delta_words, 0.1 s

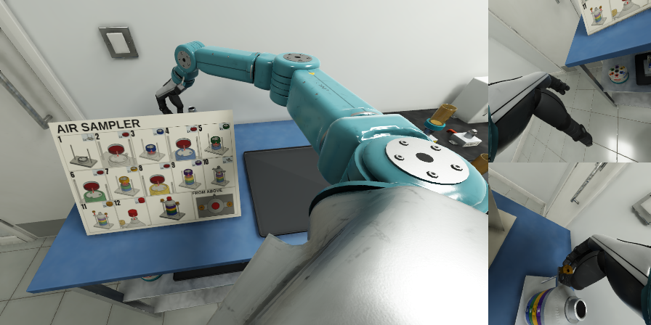R -241 360 570, 0 100 0, -94 0 34, 18, tips 15 30 124, 21 62 126, 4 63 125. L -353 469 -57, 5 100 -4, 79 -6 -61, 96, tips 15 12 123, 21 -106 124, 4 -106 125. Base. Head -53 46. Camera 1361, 0 72 70, 100 0 0

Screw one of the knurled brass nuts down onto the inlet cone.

R down 1 away 1 cw 16 close 15t501515495i500489496m501494498 L right 0 B500500500
